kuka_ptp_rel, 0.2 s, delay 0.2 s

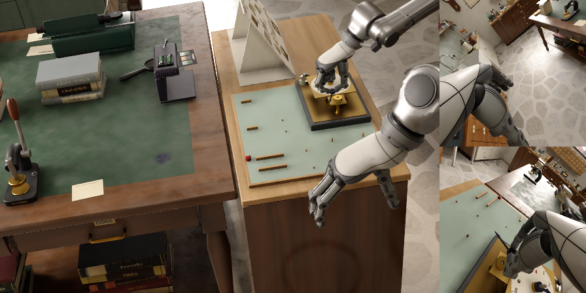R joints -17 84 -3 114 62 -39 25, 493 -577 116, 1 1 -100, 100 6 1, 3, tips 18 37 122, 18 65 123, 7 48 68, -11 46 61. L joints 73 66 -42 121 70 -96 65, 633 236 435, 0 0 -100, -100 0 0, 104, tips 9 10 133, 25 -112 135, 6 -113 135, -11 -113 131. Torso joints 736. Base. Camera 830 1004 1172, 1 -80 -60, -99 9 -13

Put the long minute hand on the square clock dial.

R: PTP_REL {A1 -0.06, A2 -1.98, A3 1.44, A4 0.36, A5 -5.15, A6 -4.99, A7 8.38}
R: GRIP(0.0)
